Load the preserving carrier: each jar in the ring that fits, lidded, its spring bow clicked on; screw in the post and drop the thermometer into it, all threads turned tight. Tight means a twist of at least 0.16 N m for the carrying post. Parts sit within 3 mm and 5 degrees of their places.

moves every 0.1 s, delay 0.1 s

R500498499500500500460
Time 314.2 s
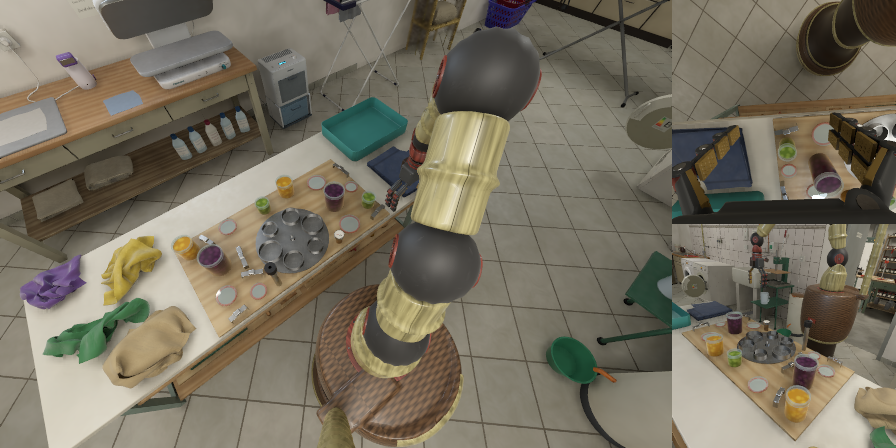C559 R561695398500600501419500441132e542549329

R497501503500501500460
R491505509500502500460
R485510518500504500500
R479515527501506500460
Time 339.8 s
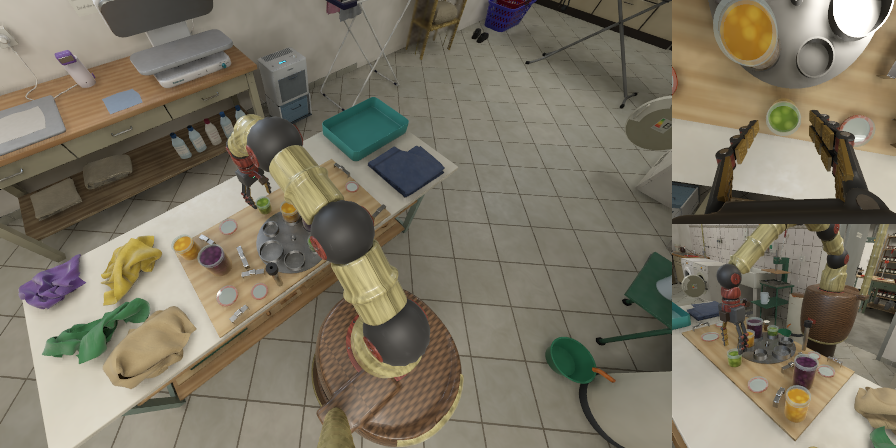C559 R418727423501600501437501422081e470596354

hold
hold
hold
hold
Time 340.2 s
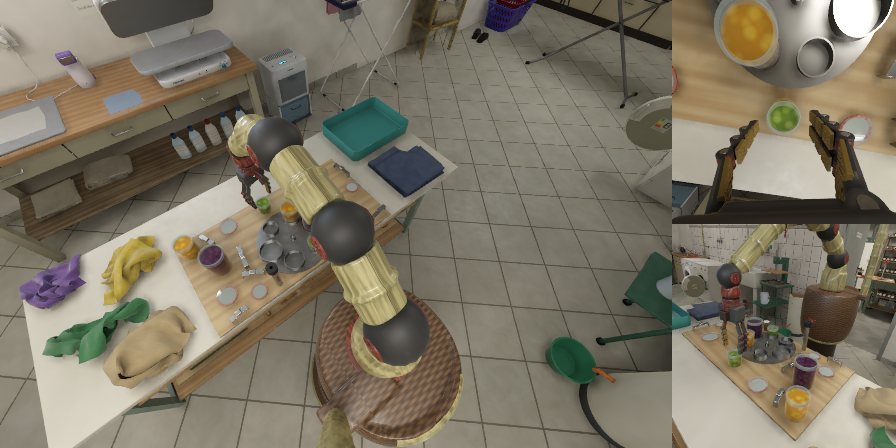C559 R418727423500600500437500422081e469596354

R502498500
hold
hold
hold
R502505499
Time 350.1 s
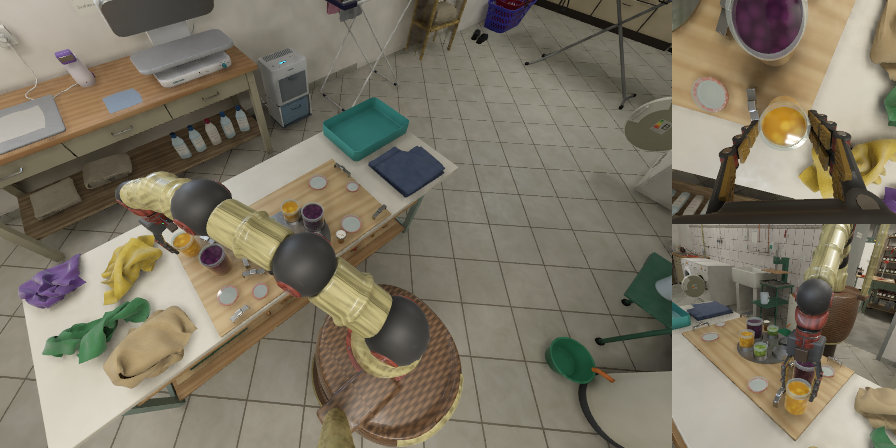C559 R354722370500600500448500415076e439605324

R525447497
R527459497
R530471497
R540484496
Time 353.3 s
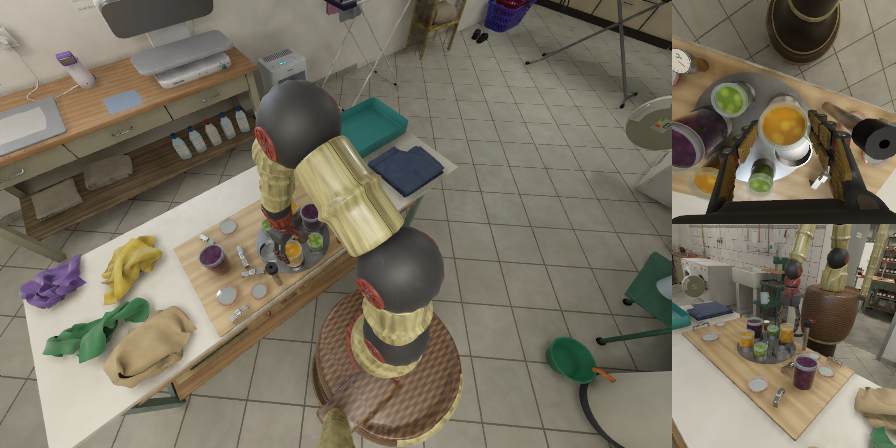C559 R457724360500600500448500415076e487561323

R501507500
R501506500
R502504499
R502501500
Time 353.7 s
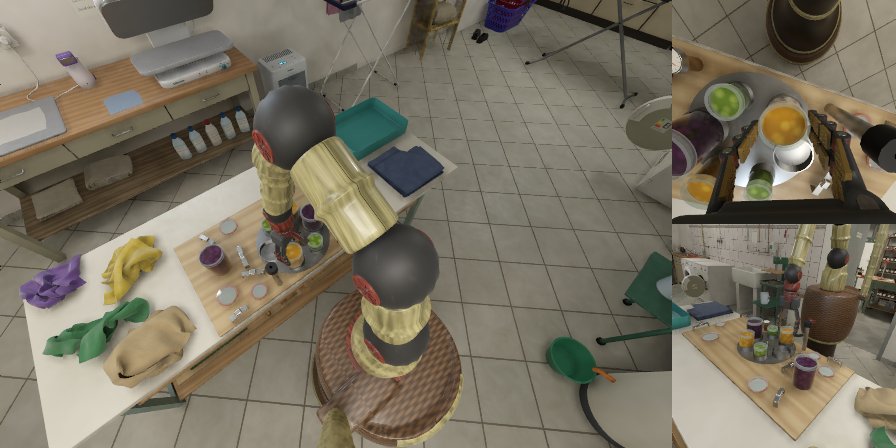C558 R457728360500600500448500415076e485564326

hold
hold
hold
R501498499500500500512
hold
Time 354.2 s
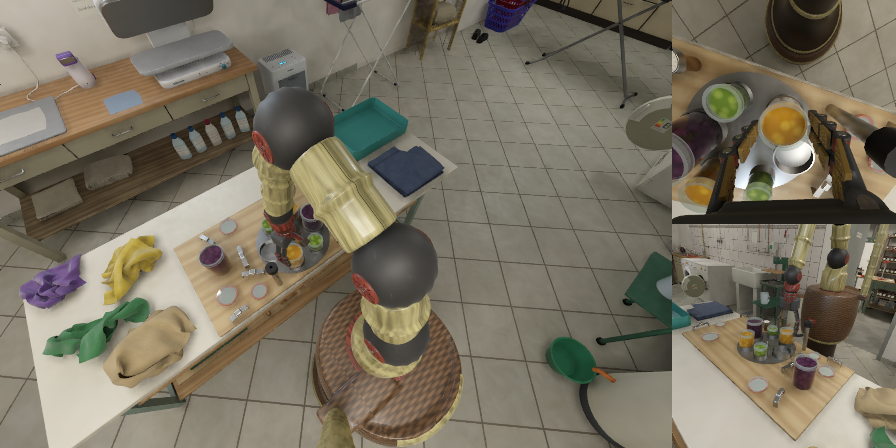C558 R457729360500600500448500415076e485564326

hold
hold
hold
hold
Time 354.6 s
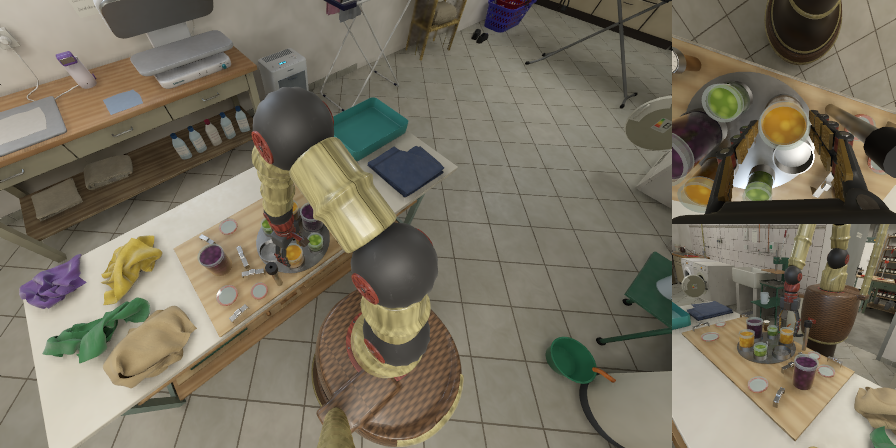C558 R457729360500600500448500415083e485564326

R501493500
R501482500
R501468500500500500522
R502456499
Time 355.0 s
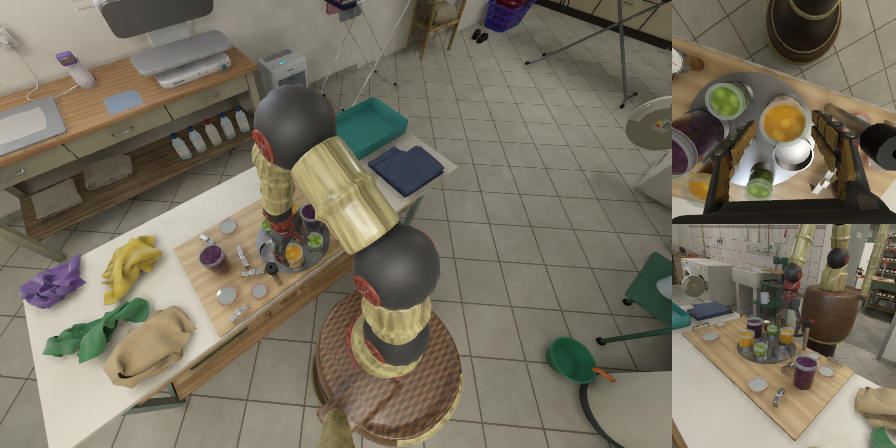C559 R457726360500600500448500415088e487562324

R498453500
R493458499500500500500
R483468499
R471480499
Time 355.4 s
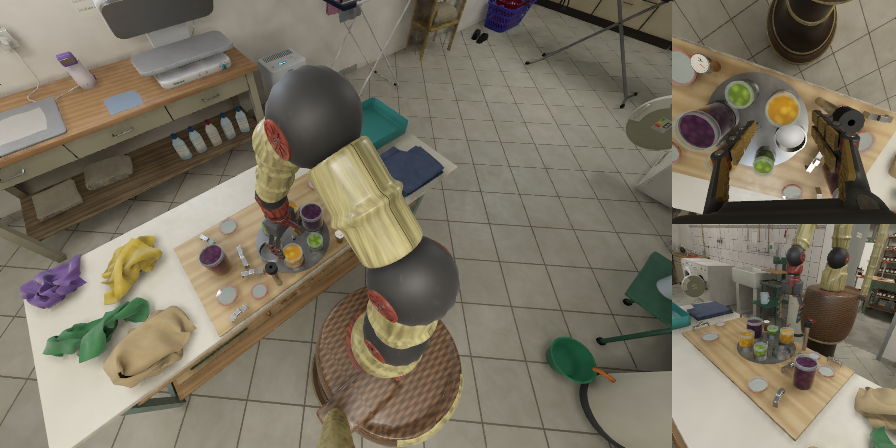C558 R455707360500600501448501415090e493551315

R461492498
R454502497
R450508497
R450510496
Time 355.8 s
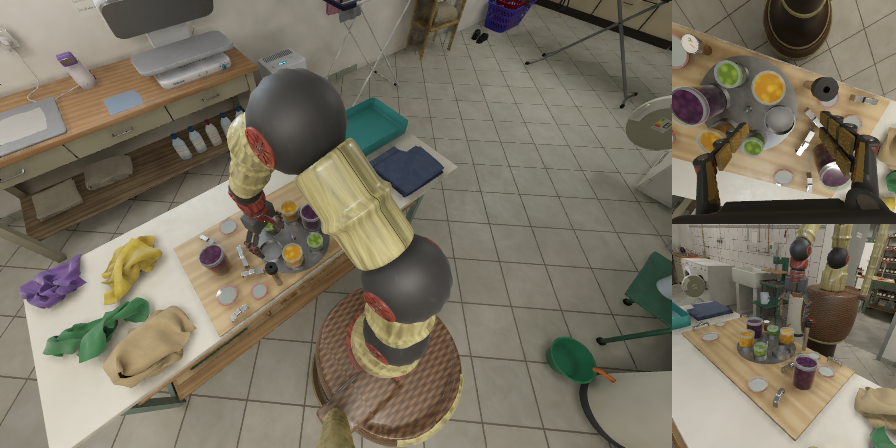C558 R439703359500600501448501415110e487553314

R450510496
R451510496
R451511496
R450511497
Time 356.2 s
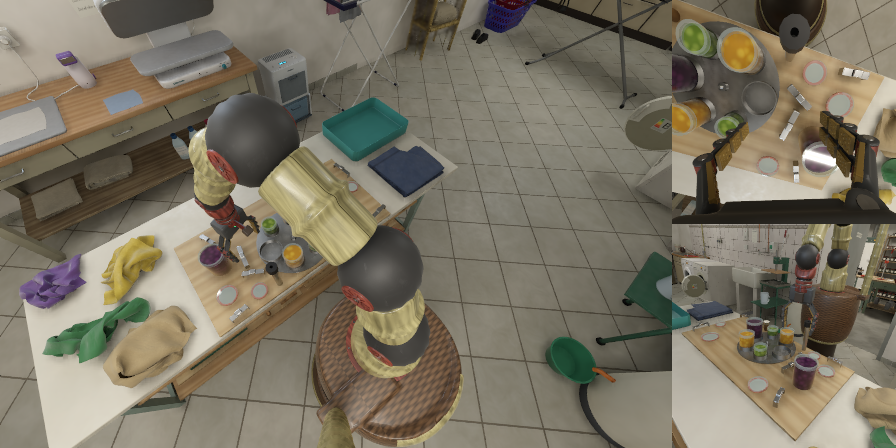C558 R416708357501600501448501415110e473561316

R450511497
R451511497
R458509497
R468507498
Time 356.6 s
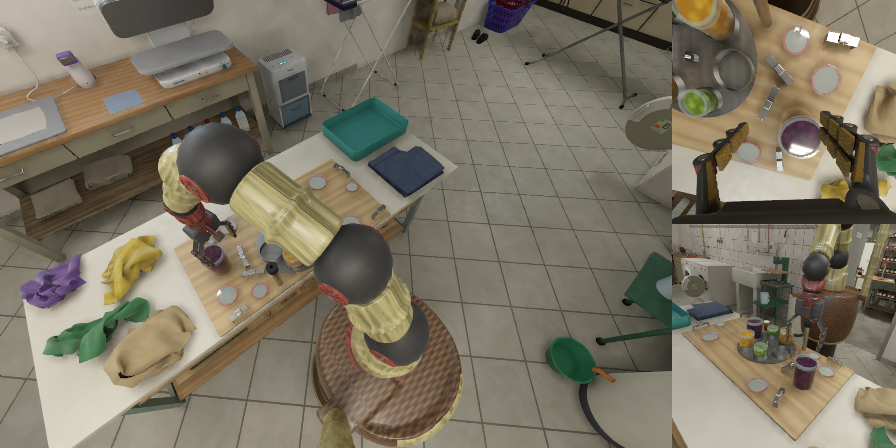C558 R394714356501600500448501415110e459572316

R481505498
hold
R501498500
hold
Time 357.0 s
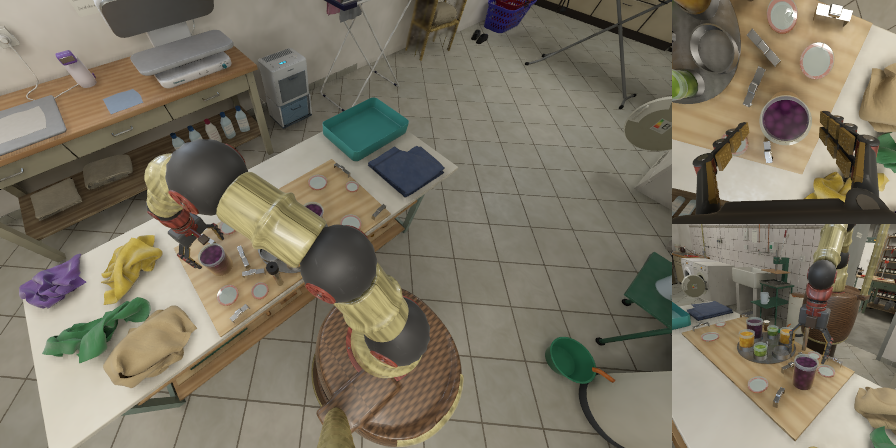C558 R385716355500600500448501415110e454577317

hold
hold
R500499500
R500499500
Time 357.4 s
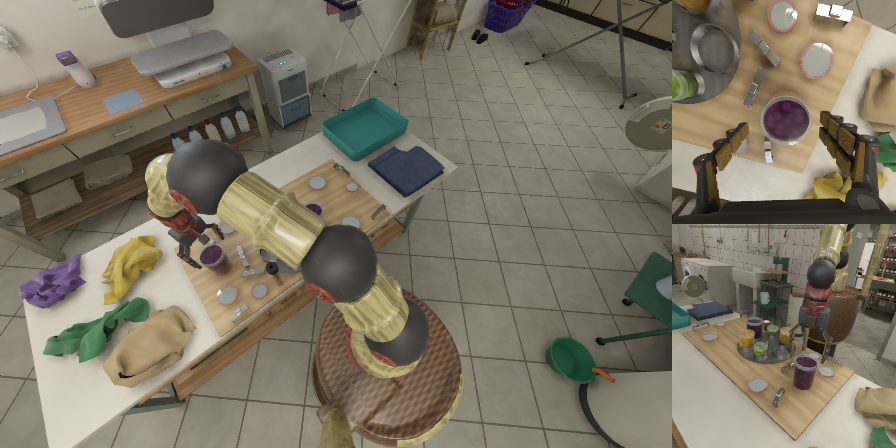C558 R385716356500600500448500415110e454577317

hold
Re492502505
hold
hold
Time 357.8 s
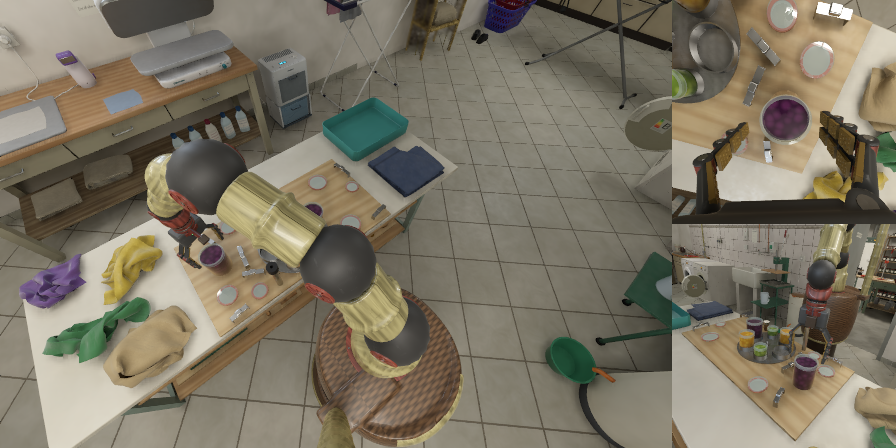C558 R384716356500600500448500415110e453577317

R500505499
R499511498
R500514498
R501513499
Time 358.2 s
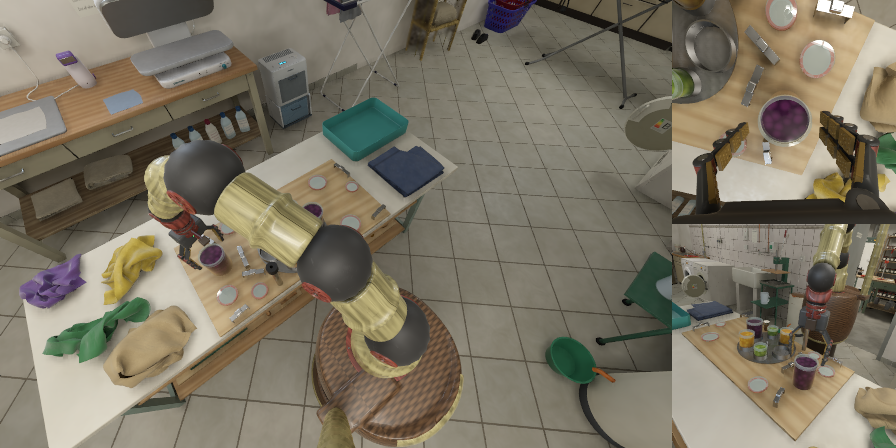C558 R384719355500600500448500415110e452579317

R502510500
R502507500500500501470
R501502500
R502500499500500500500
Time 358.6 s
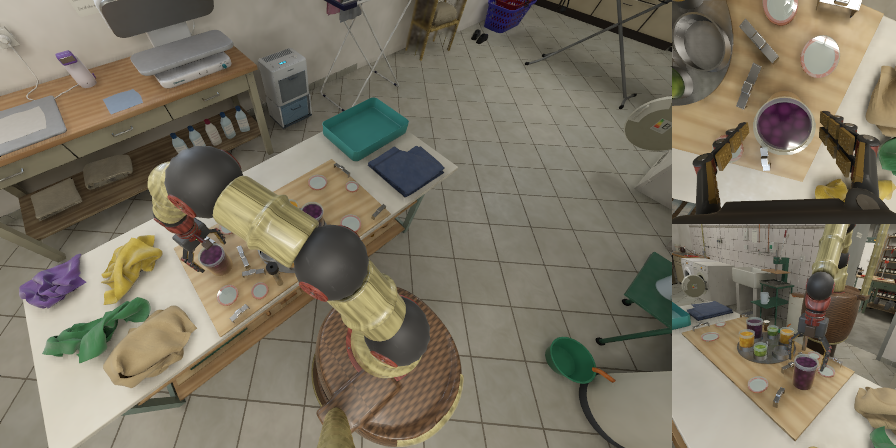C558 R384725355500600500448500415110e451582318

hold
hold
R501498500
hold
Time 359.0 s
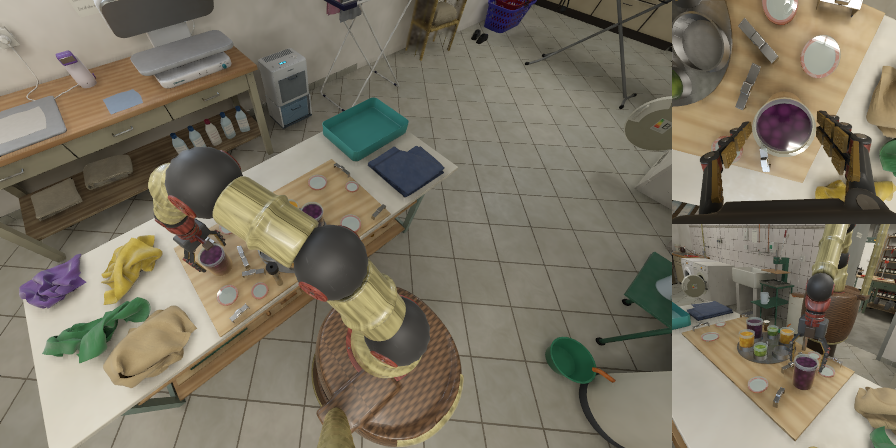C558 R384725355500600500448500415098e450582318

hold
hold
R503488500
R506477501
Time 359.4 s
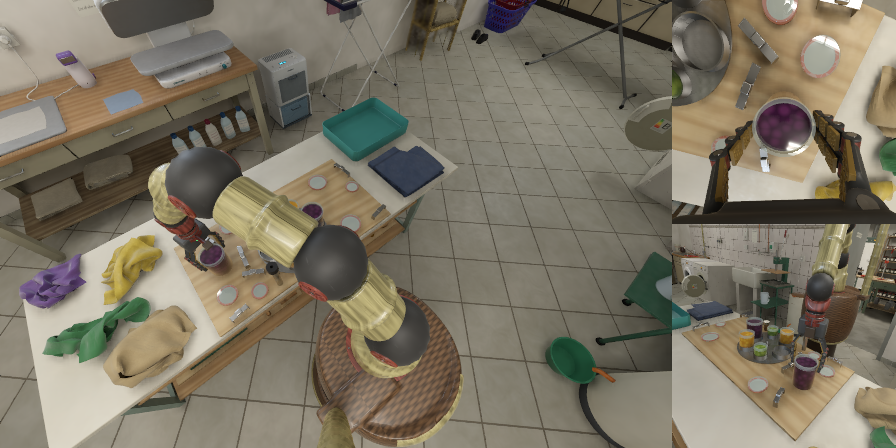C558 R384725355500600500448500415090e450582319

R512465504
R521460506
R530469509
R536481511
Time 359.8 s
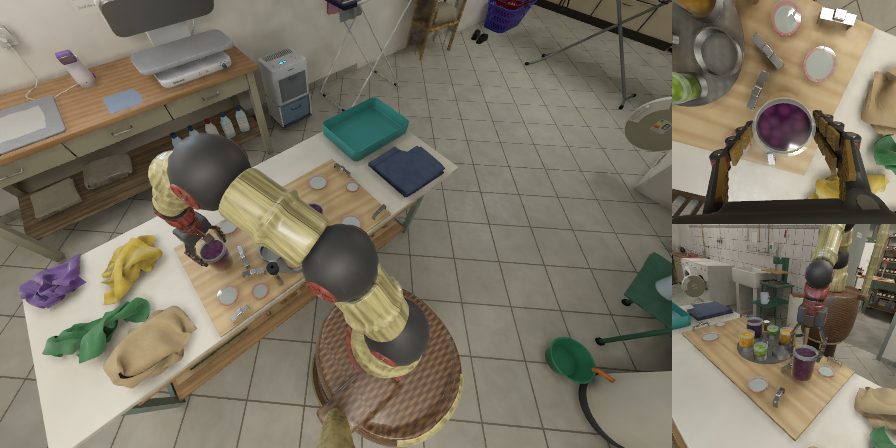C558 R391713357499600501448500415090e460571317

R542492512
R545494514
R549496514
R550496514
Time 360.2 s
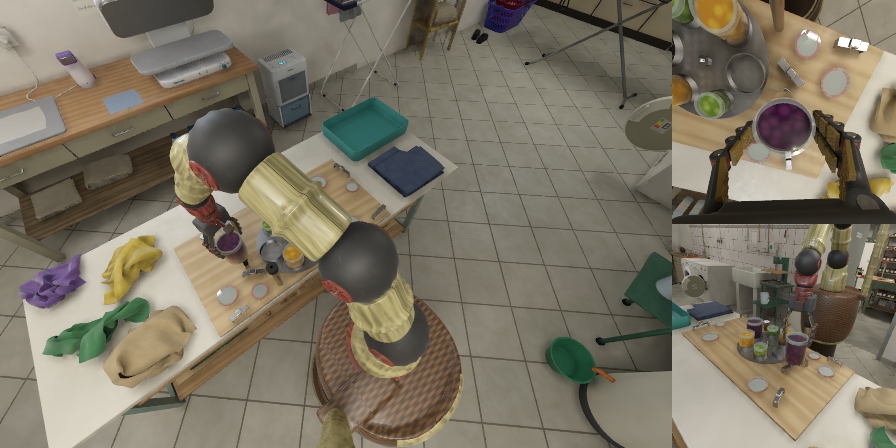C559 R406711362499600500448500414090e467566319

R549498513
R545500513
R535503510
R524505507
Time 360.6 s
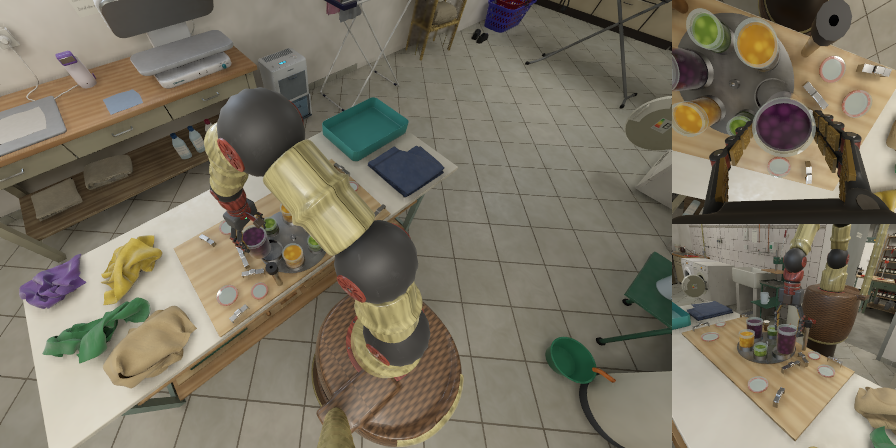C559 R426712368499600500448500414090e477562322

R512502503
R504498501
hold
hold
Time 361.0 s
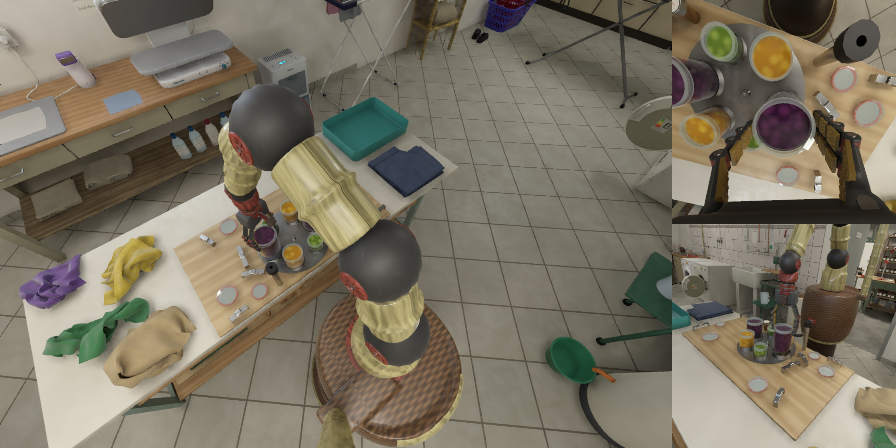C559 R432714369500600500448500415090e479562323

Re495501506
hold
R502499500
R501505499
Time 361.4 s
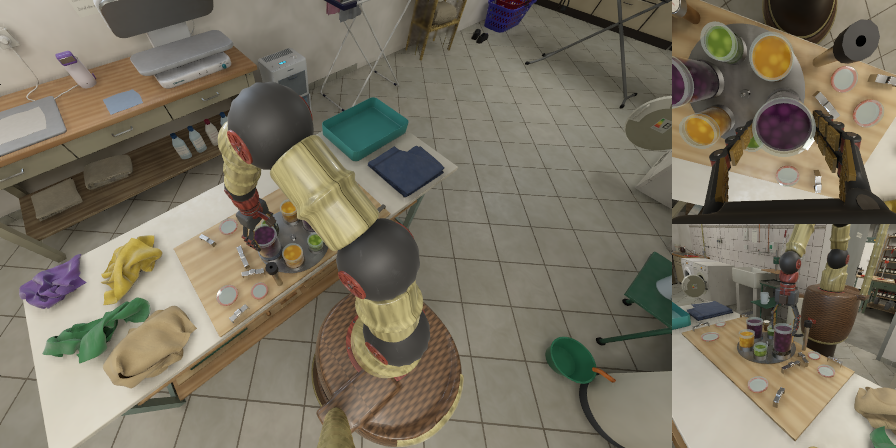C559 R432714369500600500448500415090e478562324

R501508499
R501506499
R502504500
R502505500
